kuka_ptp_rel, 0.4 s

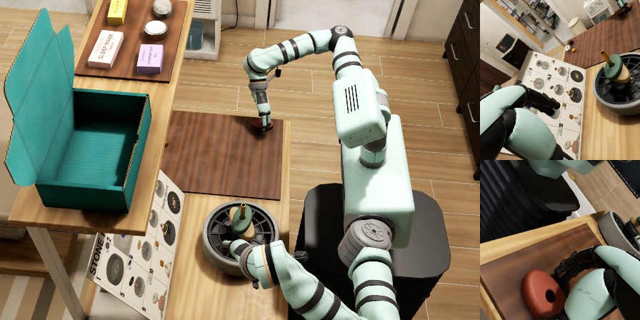R joints 9 97 -3 115 158 -91 -58, 345 -344 36, 0 0 -100, -25 97 0, 58, tips 13 4 104, 20 74 105, 5 75 105. L joints 115 114 -68 107 164 -102 11, 380 350 312, 0 0 -100, -65 76 0, 81, tips 13 10 103, 18 -89 104, 3 -90 105. Torso joints 190. Base. Camera 389 893 1345, 1 -63 -78, -100 -7 4

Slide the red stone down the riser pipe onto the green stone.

R: PTP_REL {A1 0.52, A2 -1.57, A3 -1.47, A4 -0.10, A5 -1.94, A6 0.33, A7 -0.20}
R: GRIP(58.0)
